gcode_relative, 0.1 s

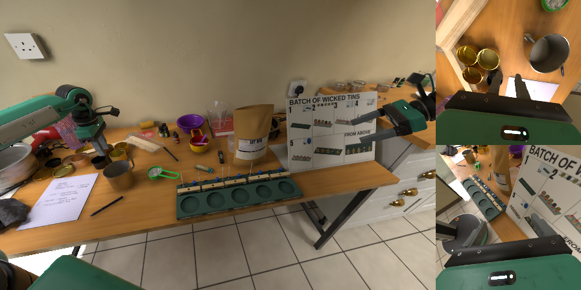R 697 -263 233, 3 77 -64, 100 -4 0, 100. L 472 600 110, 0 -1 -100, -87 -49 0, 30. Base. Head 18 38. Camera 136 28 522, 75 24 -62, 31 -95 0

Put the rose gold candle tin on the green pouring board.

T2 G91 G1 X-2.2 Y22.9 Z-0.7
